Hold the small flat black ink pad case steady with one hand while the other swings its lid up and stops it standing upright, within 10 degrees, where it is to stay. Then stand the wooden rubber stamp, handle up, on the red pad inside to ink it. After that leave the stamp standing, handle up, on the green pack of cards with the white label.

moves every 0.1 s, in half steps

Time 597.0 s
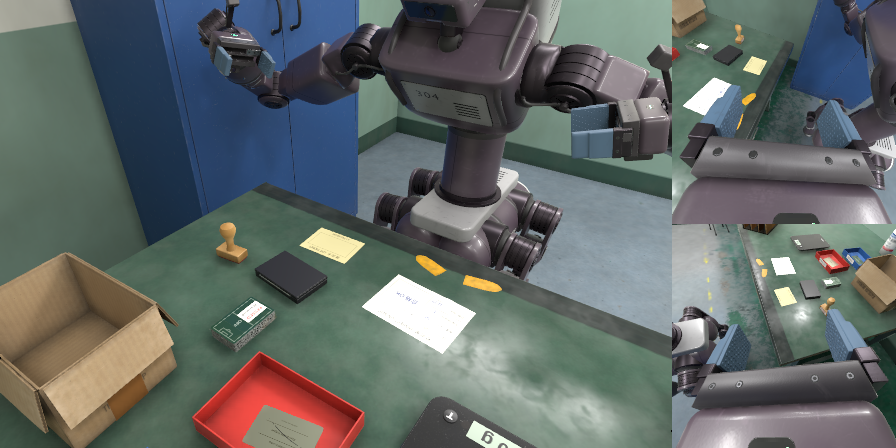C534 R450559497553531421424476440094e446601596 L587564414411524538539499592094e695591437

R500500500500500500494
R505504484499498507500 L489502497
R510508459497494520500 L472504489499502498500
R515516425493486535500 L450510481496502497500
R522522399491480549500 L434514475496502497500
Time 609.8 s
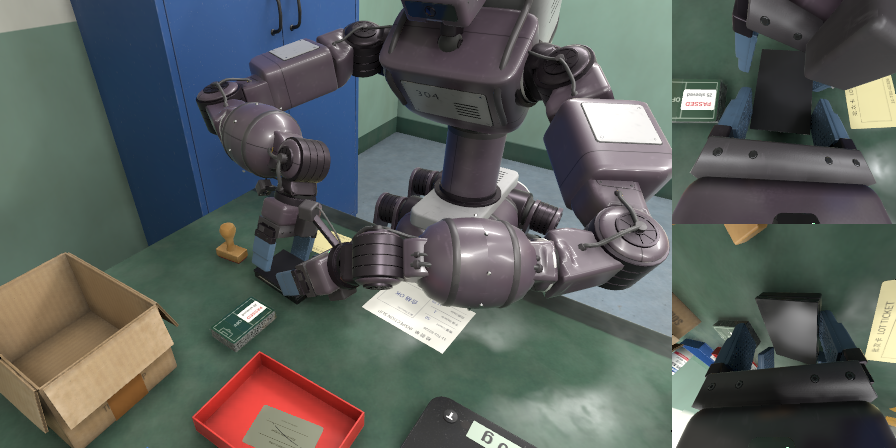C534 R471617403473592470561540568080e434578489 L479618397434555551567512573072e596595380

R495492496
R495490496
R495486496
R495480496
R493474495
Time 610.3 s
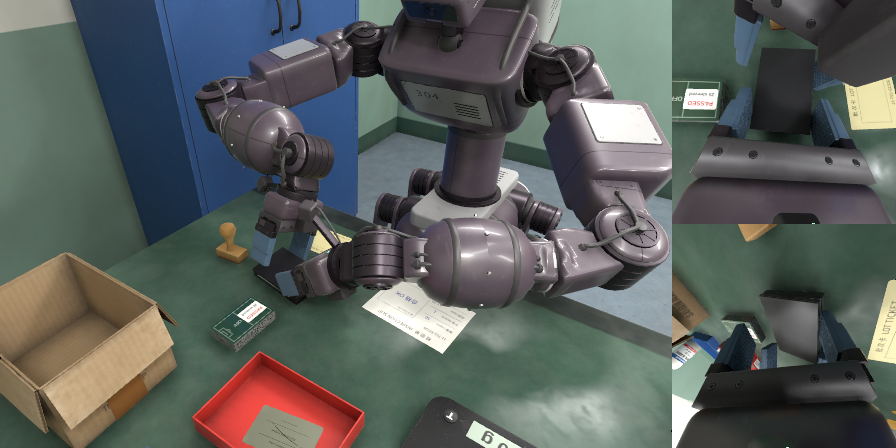C534 R471615403471590467560544567080e433577489 L479618397434555551567512574072e596595380

R492472493 L501508502501502497500
R488472490 L501508502503502496500
R486470487 L501506502504502495500
R485470483 L501508502
R483470480 L501508502504502495500
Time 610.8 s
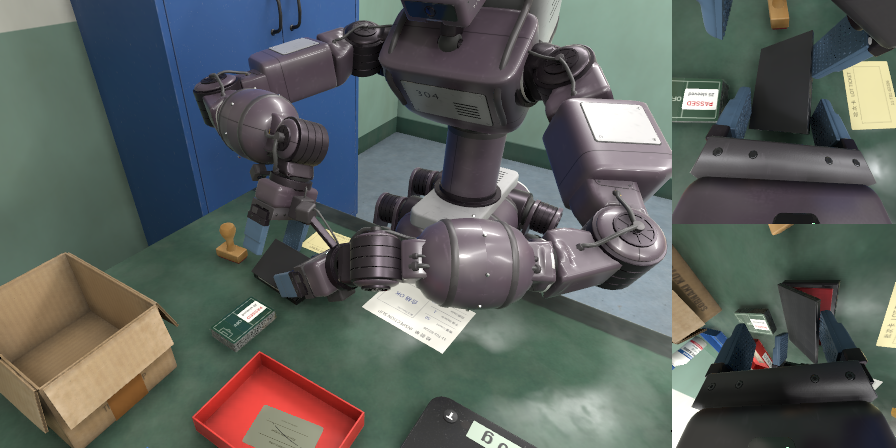C534 R468608401471590467560544567080e433573488 L479618396435555552567510574075e595595380

R480472479
R477476476e502480490 L501508502504502494500
R476480474e503480489 L501510502504502494500
R478484475 L501510502505502493500
R480490479
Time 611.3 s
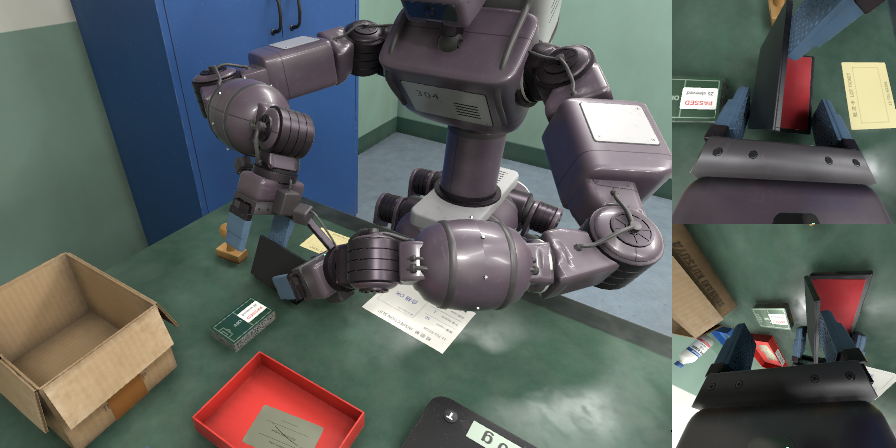C534 R464602396471590468560544567080e434569486 L478618396436555553567507574076e594595381

R483494480 L501510502504502495500
R485496483 L501510502504502495500
R487498484
R486498485 L502510504502500495517
R490500489
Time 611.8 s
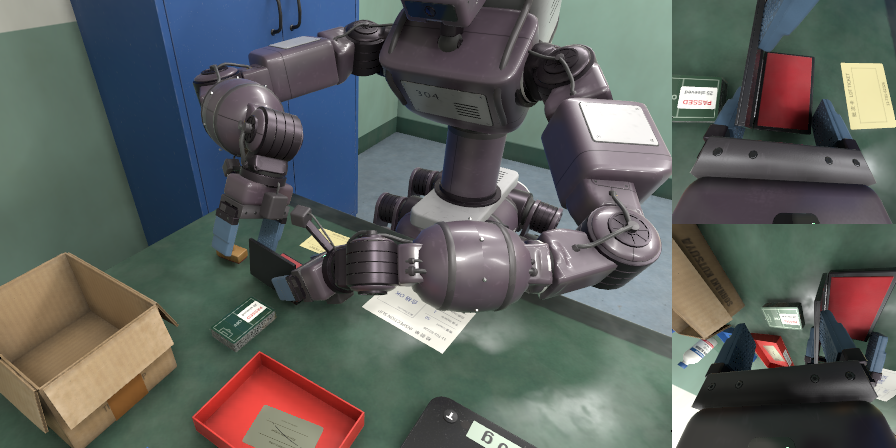C534 R459601391471590468560543567080e435568484 L478618396437555555568504574077e594595381

hold
hold
R501496502
R505494506 L502498499
R509490509
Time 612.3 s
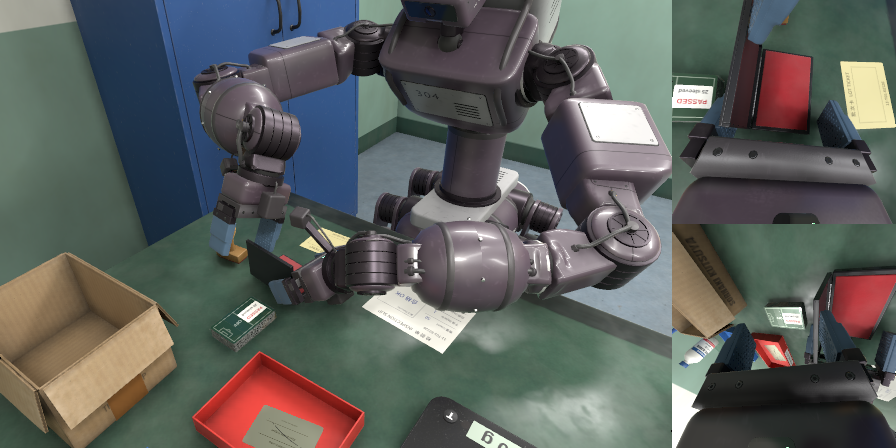C534 R459600391471590467560544567080e435568484 L479619396438556555568503573094e594595381

R509476509 L500498500
R506464508 L500496500
R505472504
hold
hold
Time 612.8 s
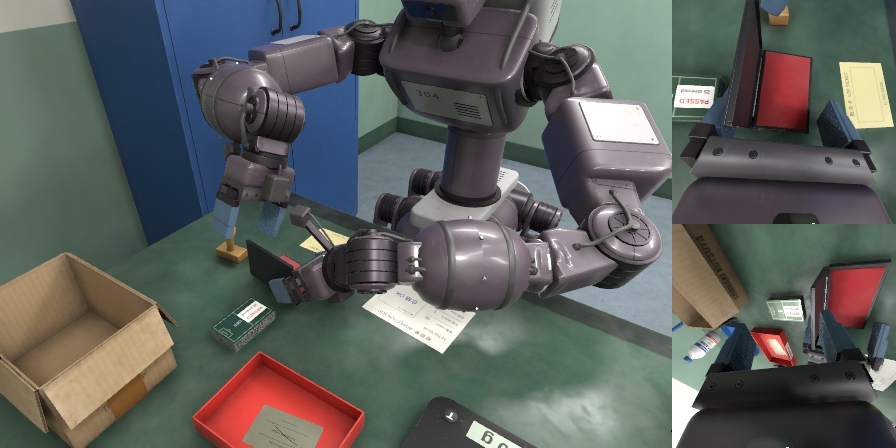C534 R461594392471590467560544567080e435565484 L479619396438556555568503573094e594595381

hold
R497496508503488505500 L503496496
R492494515506474512476 L507492487
R488496524509462518500 L516488478
R486498530512452523500 L523484475
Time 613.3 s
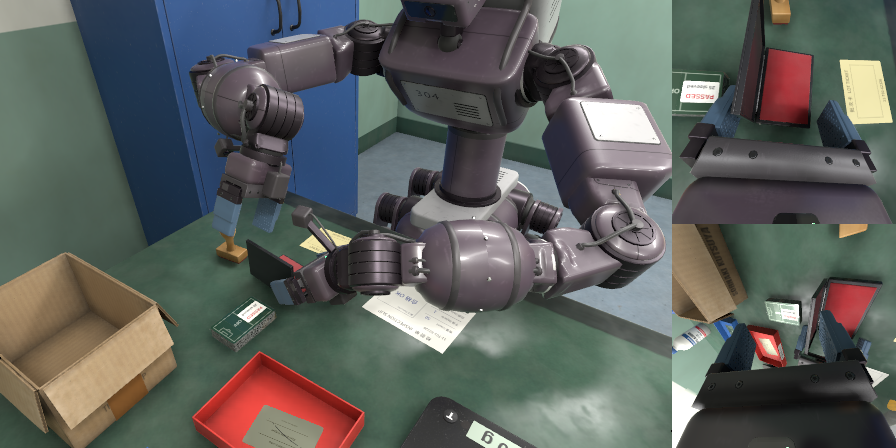C534 R459594395469589466545545577080e433564487 L480617394438556555568503573094e595594380

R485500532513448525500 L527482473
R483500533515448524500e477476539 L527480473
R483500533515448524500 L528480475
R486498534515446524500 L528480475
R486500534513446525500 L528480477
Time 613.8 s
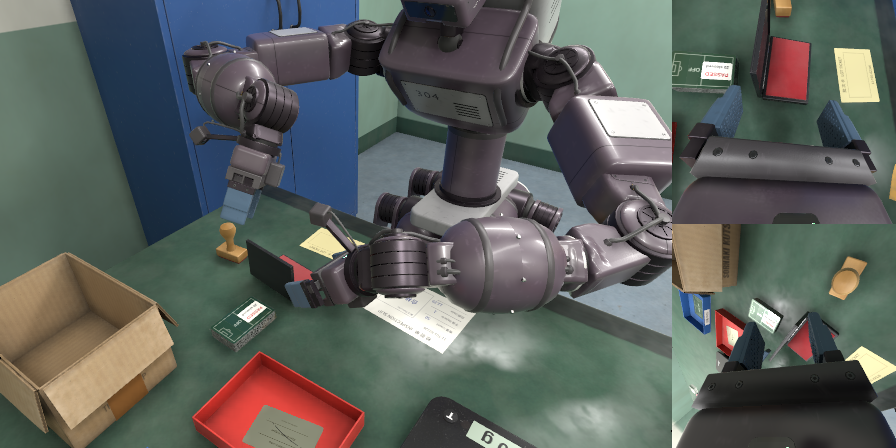C534 R455593404467586461494540592056e427559497 L487612387438556555568503573094e601591378

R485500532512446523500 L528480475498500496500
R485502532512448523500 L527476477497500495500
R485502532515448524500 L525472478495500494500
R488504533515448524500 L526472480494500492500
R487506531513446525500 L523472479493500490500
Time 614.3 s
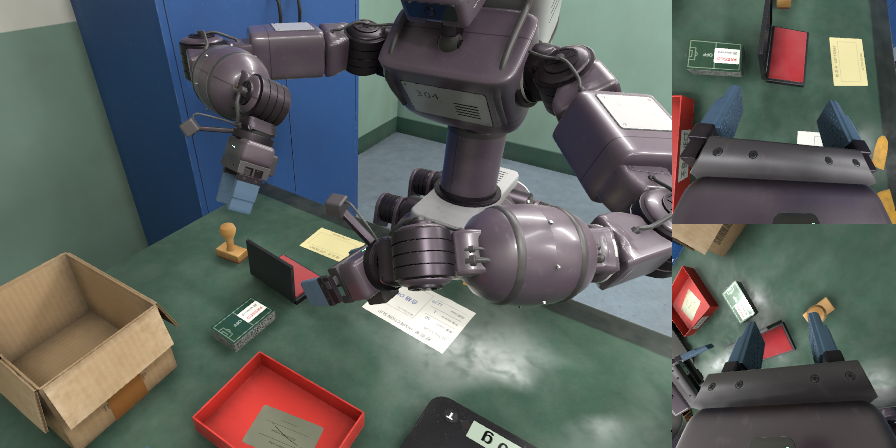C534 R452594412468583454445523580056e423556508 L494606381441561553568502573094e606585376

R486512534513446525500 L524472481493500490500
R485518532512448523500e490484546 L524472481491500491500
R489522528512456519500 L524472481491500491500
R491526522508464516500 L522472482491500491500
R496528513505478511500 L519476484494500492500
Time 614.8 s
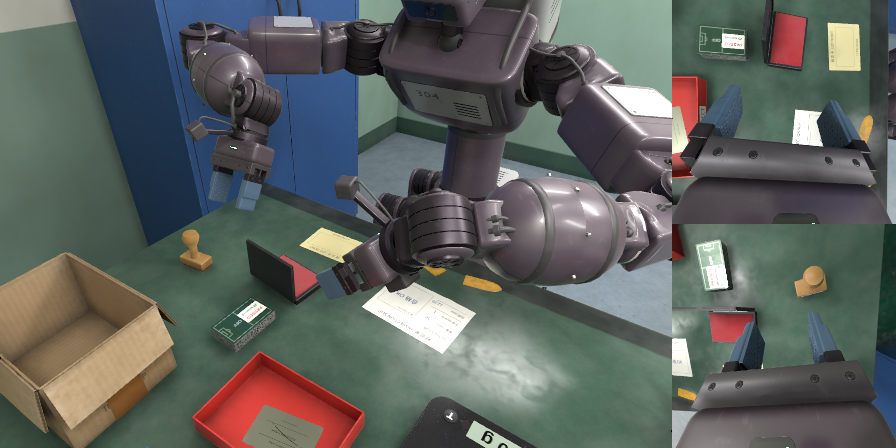C534 R449598419473582450414503551056e420553519 L500598376446569548568503573094e609577375

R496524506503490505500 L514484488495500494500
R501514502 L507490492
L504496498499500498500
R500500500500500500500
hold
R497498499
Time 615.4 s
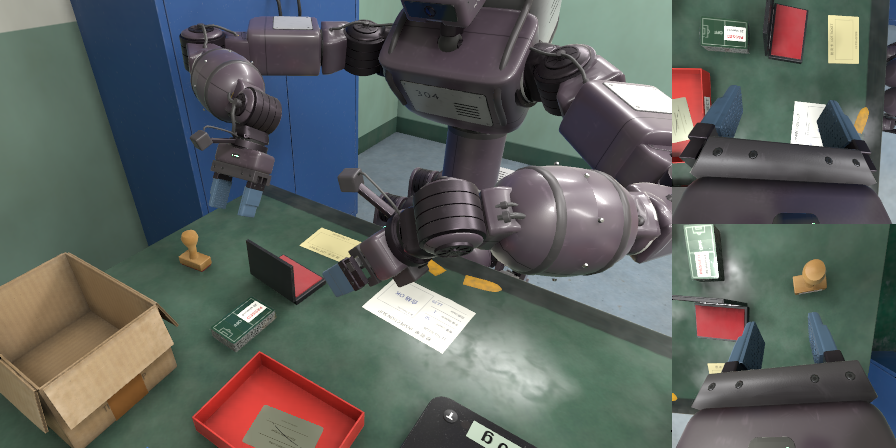C534 R448602420473582449412500547056e420554520 L502596375448572546568502573094e610575374

R484500495
R469500489
R453500483500498500500
R443500480500496500500
R445500481
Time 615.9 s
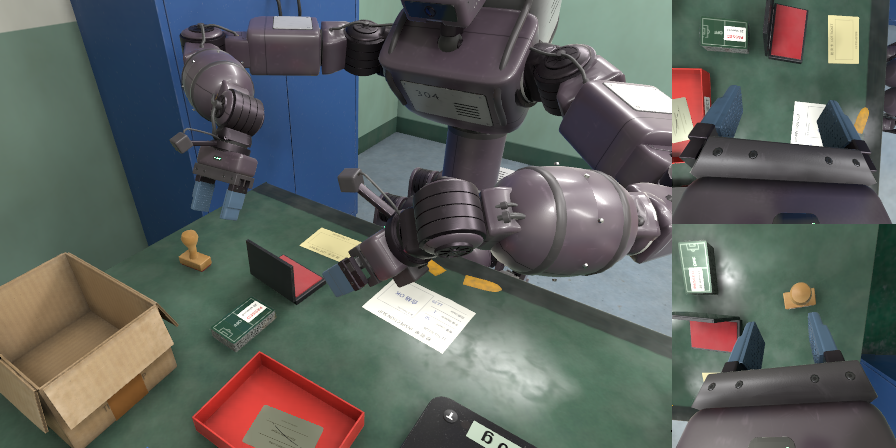C534 R440601417474582449411500546056e419554521 L502596375448572546568502573094e610575374

R456500484
R470500490
R482500496
R492500497
hold
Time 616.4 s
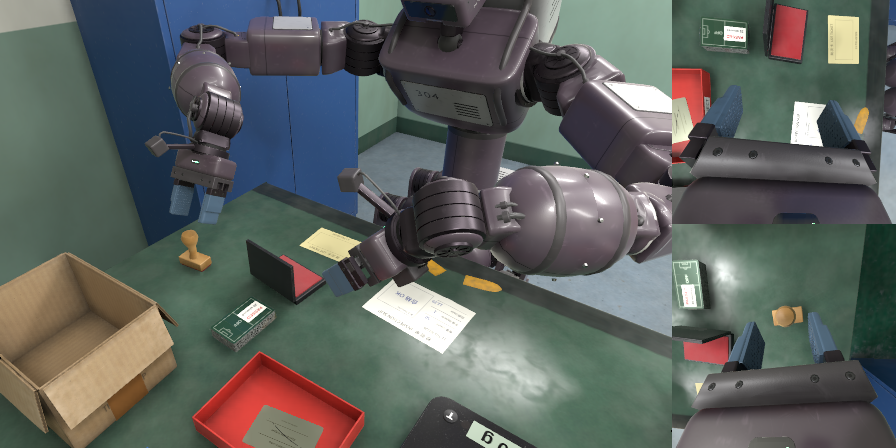C534 R432601415474582449411500546056e419555521 L502596375448572546568502573094e610575374

hold
hold
R497514495500498500494
R494530488
R488544481
R486546478
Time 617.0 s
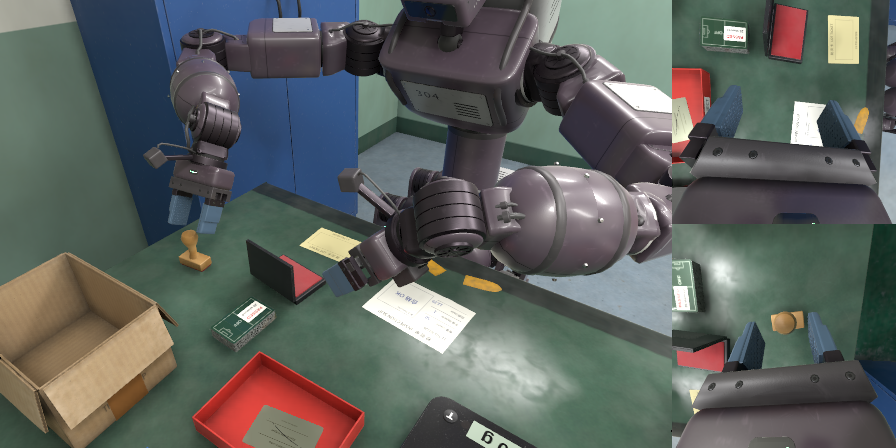C534 R431607412474582449411500545050e420557519 L502596375448572546568502573094e610575374

R488538481
R494528488
R495516491
R497510495
hold
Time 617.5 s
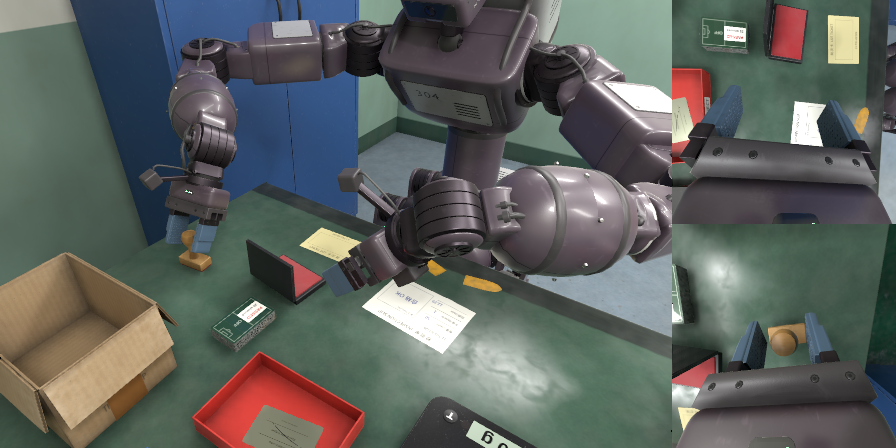C534 R429613409474582449411500545050e420561516 L502596375448572546568502573094e610575374

hold
R500500500
hold
hold
R501500502
R502500504500500500496
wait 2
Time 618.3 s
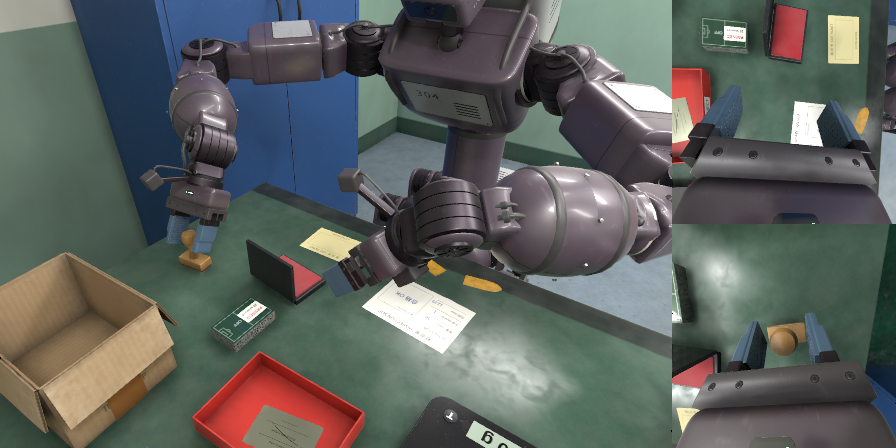C534 R429613409474582449411500545049e420561516 L502596375448572546568502573094e610575374

hold
R500500500500500500496
hold
R500500500500500500496
hold
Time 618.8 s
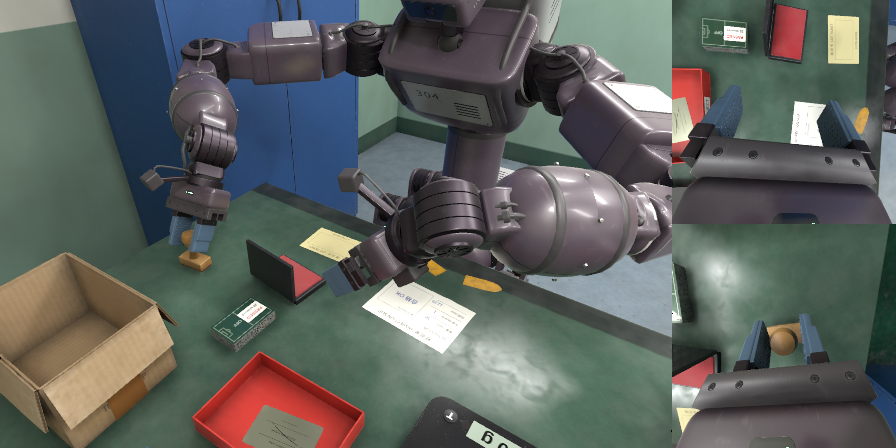C534 R429613409474582449411500545038e420561516 L502596375448572546568502573094e610575374

R500500500500500500496
hold
R500500500500500500496
hold
R500500500500500500496
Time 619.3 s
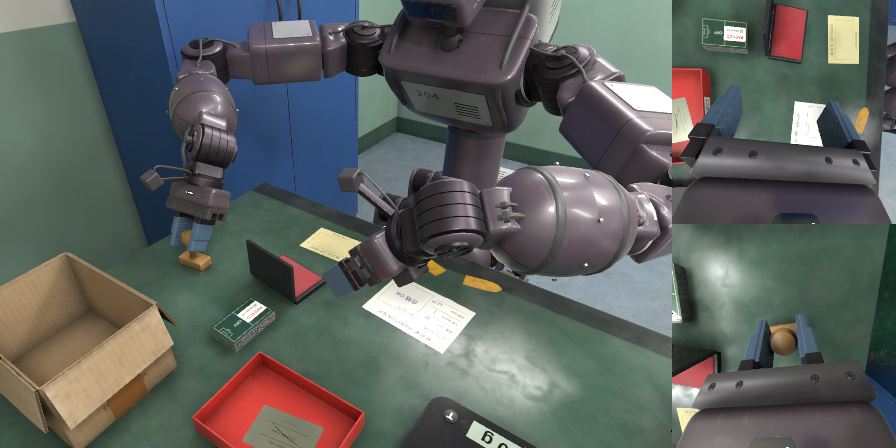C534 R429613409474582449411500545030e420561516 L502596375448572546568502573094e610575374

hold
R502498499
R502482499e499484498
R509464500500502500496
R535450502500506500500
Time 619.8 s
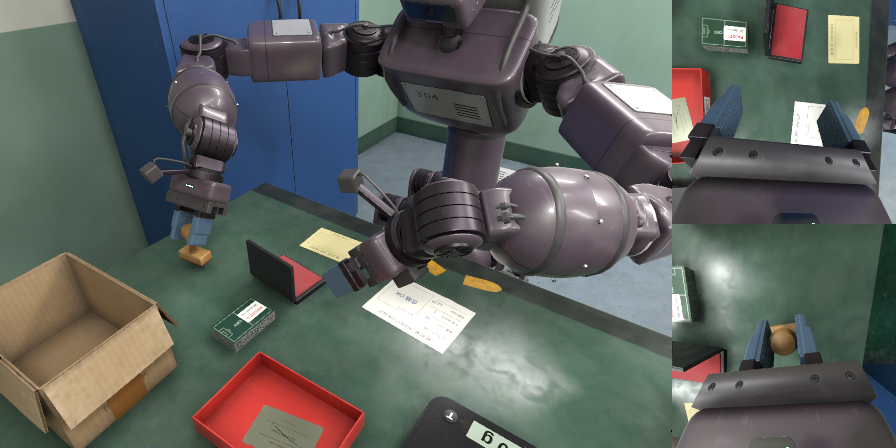C534 R431609409474582449411500546029e420559516 L502596375448572546568502573094e610575374

R566452507500508500500
R590468506500510500500
R600490503500512500500
R602500493500514500500
R601500482500516500500
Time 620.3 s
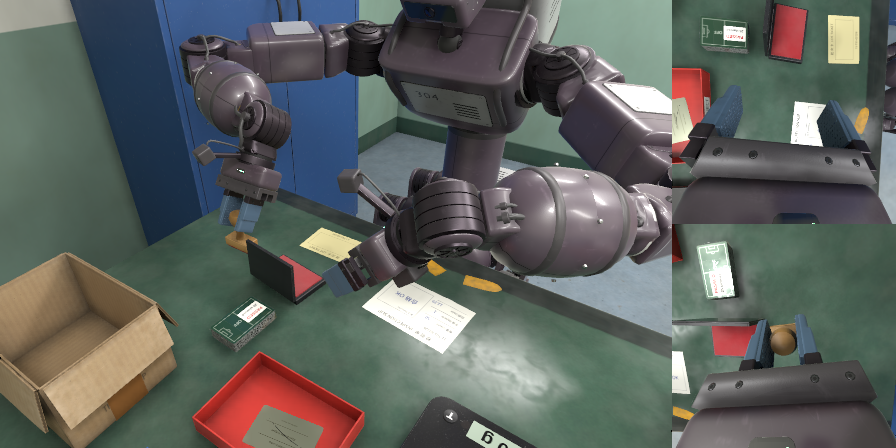C534 R454603410469582452417500555029e423558508 L502596375448572546568502573094e610575374

R597498466500516500500e538506411
R590500456500516500500e544506406
R572504456500514500500e545508416
R556510465500512500500
R535510476
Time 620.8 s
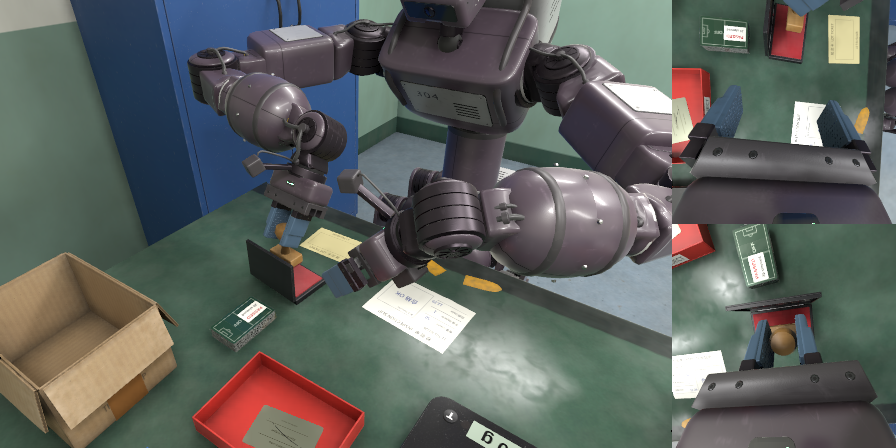C534 R474605400463582456424500565029e433560487 L502596375448572546568502573094e610575374

R520512487500504500500 L500498500
hold
R500506500500500500500
hold
R500498500
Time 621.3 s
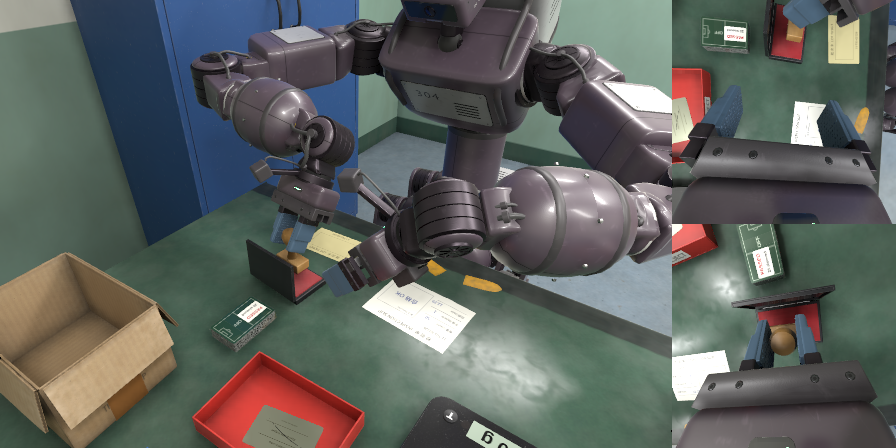C534 R475606399462582457425500566029e435562484 L502596375448572546568502573094e610575374

R499500498
R499508498
R498514501500502500500
R498516501
R500516500
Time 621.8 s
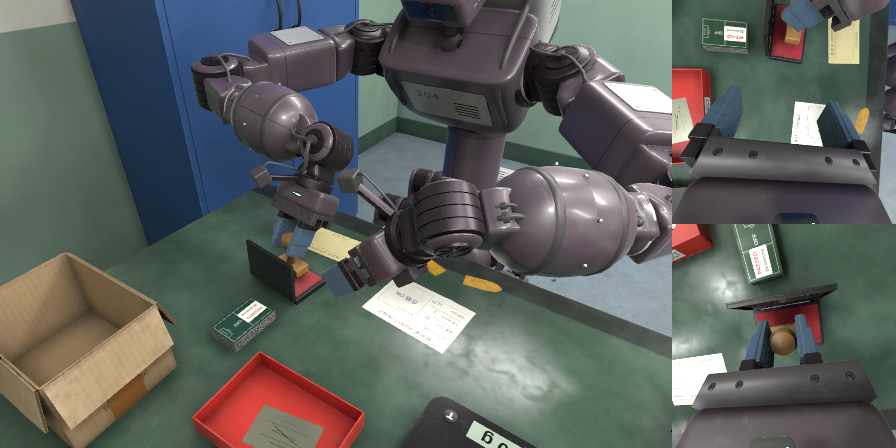C534 R475609399462582457425500567029e435563484 L502596375448572546568502573094e610575374

R500514500
R500512500
hold
hold
hold
R500500500500500500510
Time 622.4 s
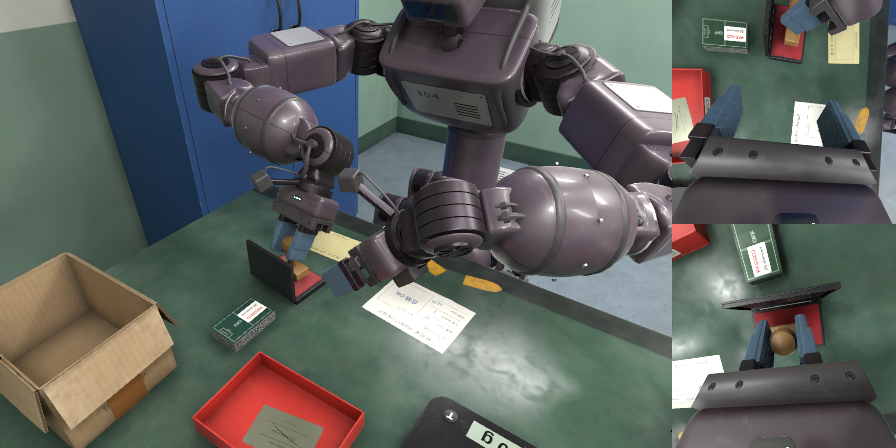C534 R475610399462582457425500567029e435564484 L502596375448572546568502573094e610575374

hold
hold
hold
hold
hold
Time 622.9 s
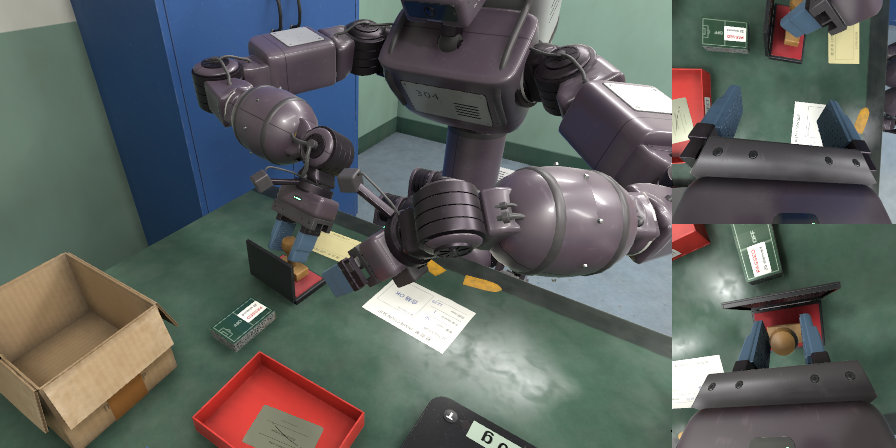C534 R475610399462582457425500567039e435564484 L502596375448572546568502573094e610575374

hold
hold
hold
R500500500500500500496
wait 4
R500500500500500500496
hold
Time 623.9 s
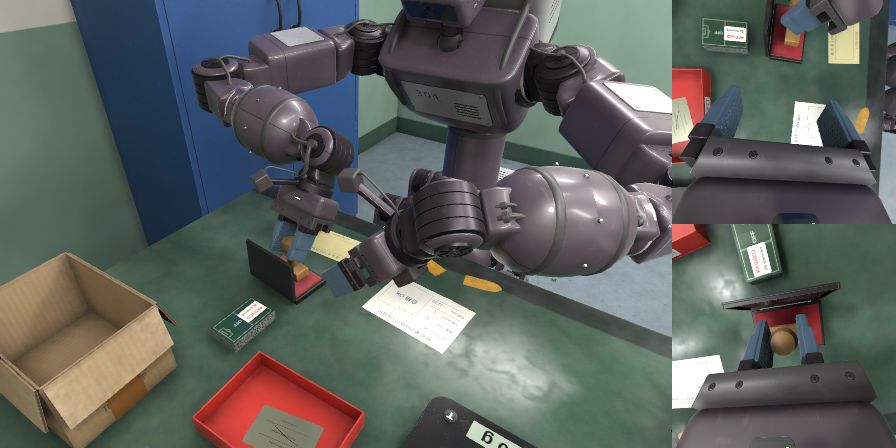C534 R475610399462582457425500567031e435564484 L502596375448572546568502573094e610575374

R500500500500500500496
hold
R500500500500500500496
hold
R500500500500500500496
R500496500
R500478500
R500454500
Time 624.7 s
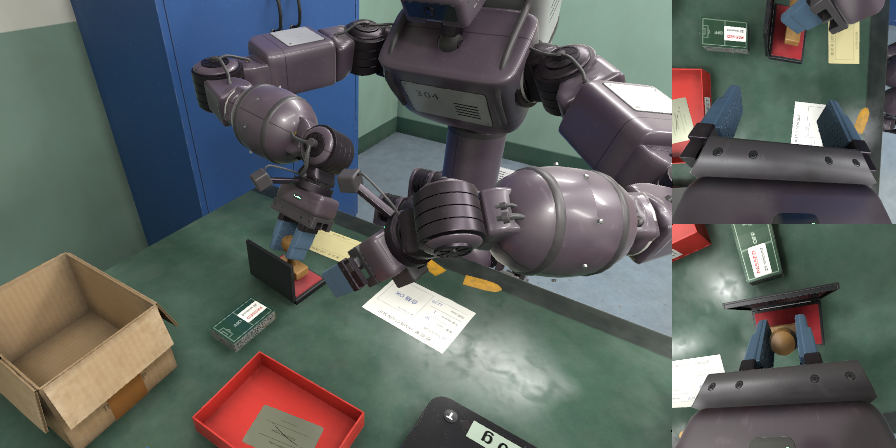C534 R475609399462582457425500566029e435563484 L502596375448572546568502573094e610575374

R497424495
R493408486
R479422459
R465452432e519472472
R453480412e527486464
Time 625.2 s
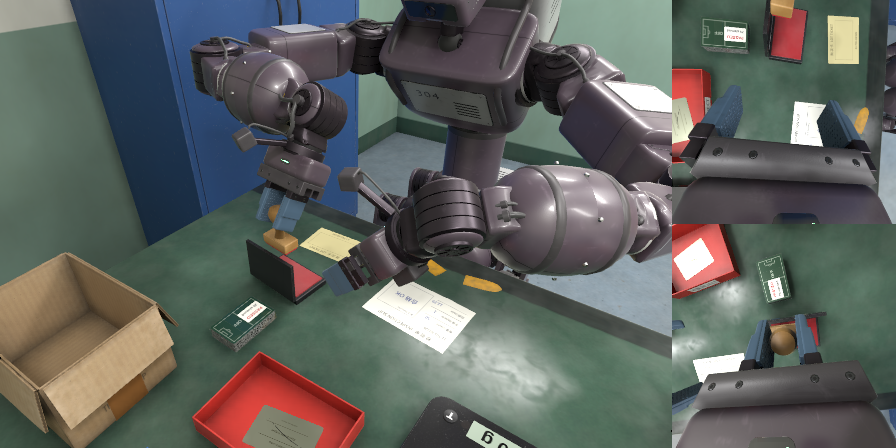C534 R472591394462582457425500566029e437554481 L502596375448572546568502573094e610575374

R448496407
R447518415
R453540425
R467558449
R485562474
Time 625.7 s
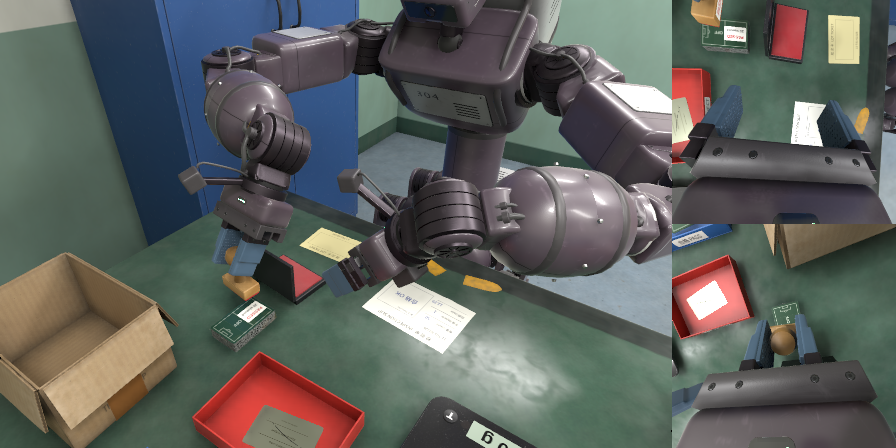C534 R459597371462582458425500567029e444558472 L502596375448572546568502573094e610575374

R496546493
R500530500
R500516500
hold
hold
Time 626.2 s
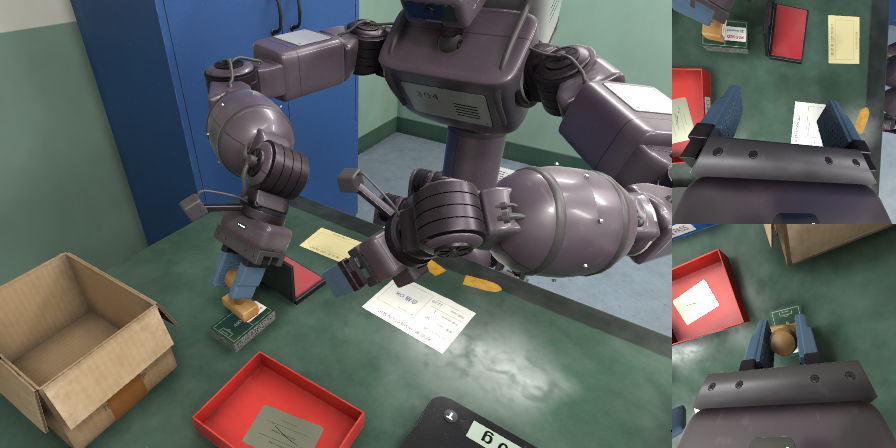C534 R459604370462582457425500567029e445562471 L502596375448572546568502573094e610575374

hold
R500508500
R500514500
R501520502
R501518502
R500516500
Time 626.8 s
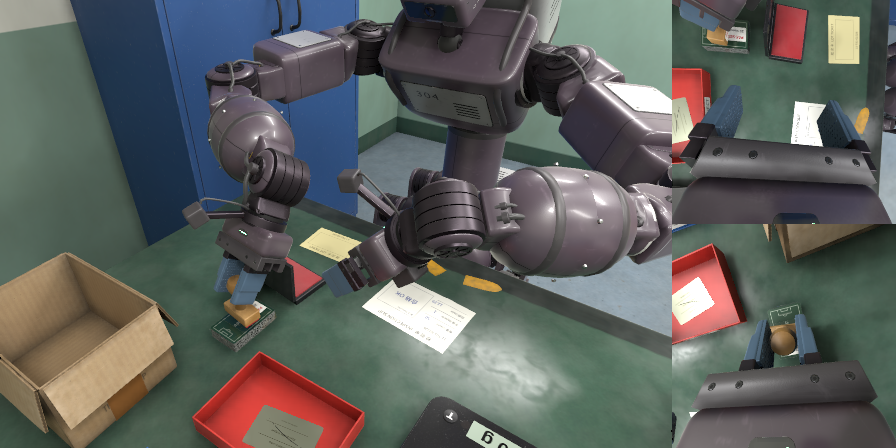C534 R459607371462582457425500567029e445564471 L502596375448572546568502573094e610575374

R500510500
R502508499
R502506499500500500523
hold
hold
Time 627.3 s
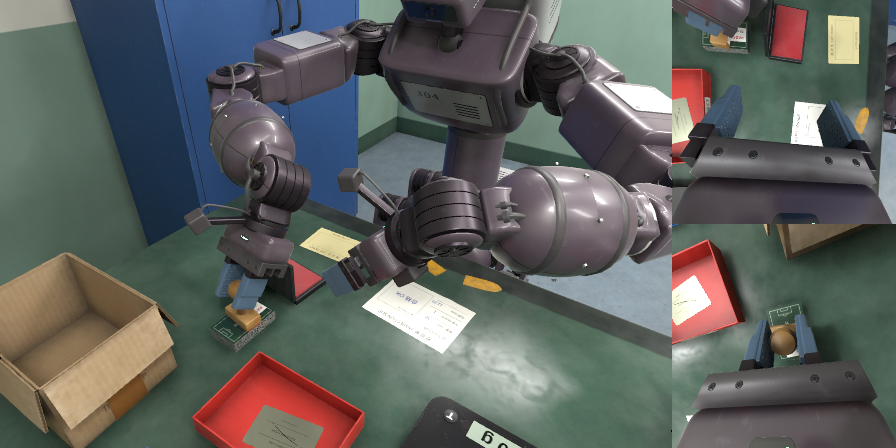C534 R459609370462582457425500567029e445565471 L502596375448572546568502573094e610575374

hold
hold
hold
hold
hold
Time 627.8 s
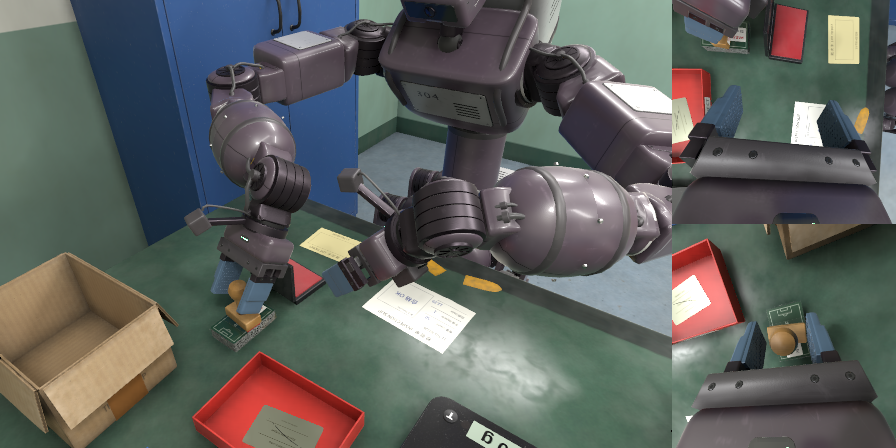C534 R459609370462582457425500567052e445565471 L502596375448572546568502573094e610575374

hold
R503480505
R508454512e494468505
R515424517
R523406522
R522400525
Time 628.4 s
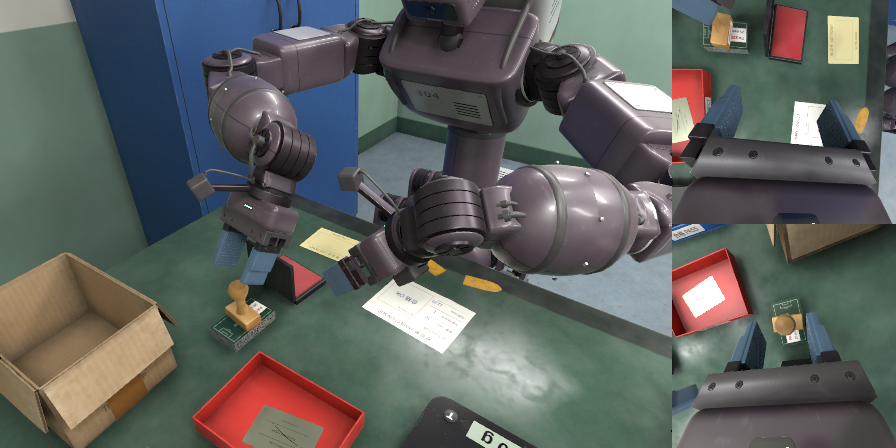C534 R462596374462582457425500566052e443557473 L502596375448572546568502573094e610575374

R522404525
R520418521
R514440515
R506470508
hold
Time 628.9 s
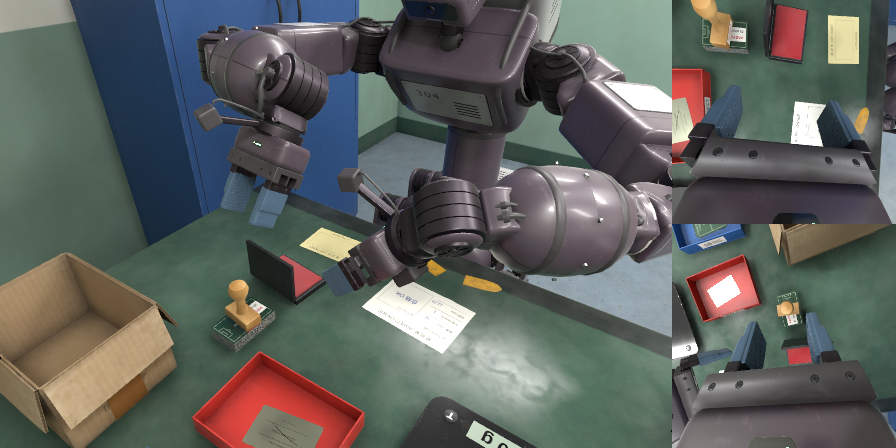C534 R466577378462582457425500566052e442548475 L502596375448572546568502573094e610575374

R500500500
hold
hold
hold
hold
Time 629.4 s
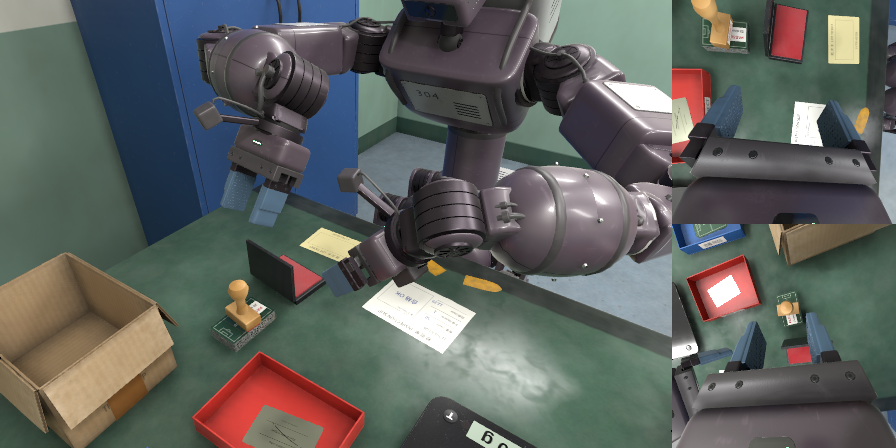C534 R466577378462582457425500566052e442548475 L502596375448572546568502573094e610575374

hold
hold
hold
hold
hold
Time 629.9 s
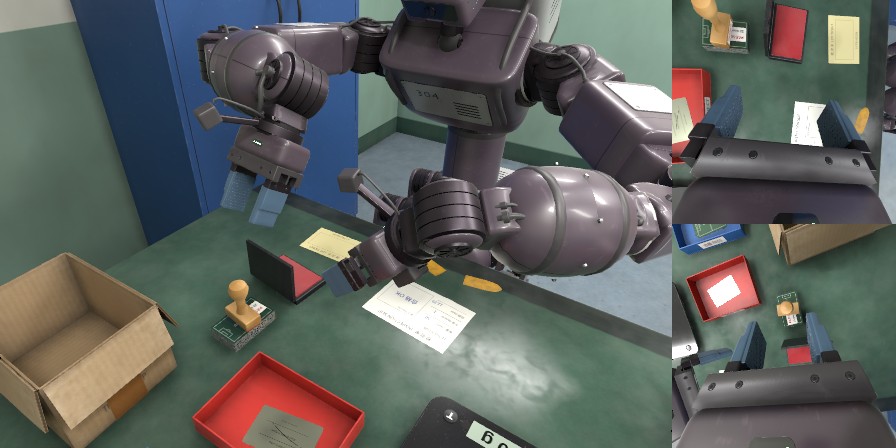C534 R466577378462582457425500566052e442548474 L502596375448572546568502573094e610575374

done
